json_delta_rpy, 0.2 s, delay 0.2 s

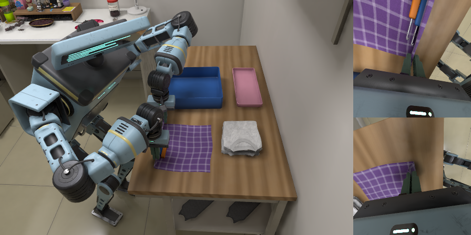R 466 -136 49, 0 0 -100, -94 -33 0, 2. L 396 60 47, 0 0 -100, -93 -37 0, 8. Base. Camera 871 -722 874, -34 66 -67, 91 42 -5

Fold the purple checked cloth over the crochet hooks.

{"right": {"position": {"x": 11.5, "y": 4.4, "z": -11.2}, "rotation": {"roll": -0.2, "pitch": -0.2, "yaw": 0.0}, "grip": 0.22}, "left": {"position": {"x": 10.4, "y": 4.6, "z": -9.8}, "rotation": {"roll": 0.0, "pitch": 0.1, "yaw": -0.4}, "grip": 0.22}}
